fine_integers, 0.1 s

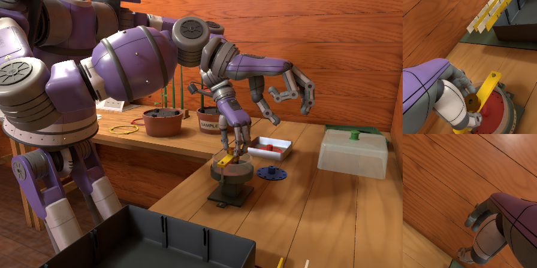R 665 -72 303, 46 9 -89, 87 17 47, 40, tips 15 20 124, 24 74 125, 6 74 125, -10 40 66. L 481 113 141, -1 0 -100, -88 48 1, 37, tips 16 -21 124, 24 -73 125, 6 -73 126, -10 -40 66. Base. Camera 779 -630 434, -45 84 -30, 88 47 -1
66545,-7239,30294,17741,21495,5338,3950,1524,1955,12411,2380,7397,12537,639,7413,12538,-1001,4049,6564,48101,11338,14054,15914,-26977,-117,3722,1552,-2111,12385,2363,-7346,12536,610,-7318,12556,-986,-4047,6595,0,0,0

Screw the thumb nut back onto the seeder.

66555,-7253,30316,17741,21492,5343,3968,1534,1932,12413,2377,7402,12535,637,7418,12535,-1001,4028,6551,48248,11297,14154,21624,-22758,-75,3745,1562,-2102,12386,2365,-7429,12540,607,-7391,12554,-988,-4046,6605,-16,-14,1
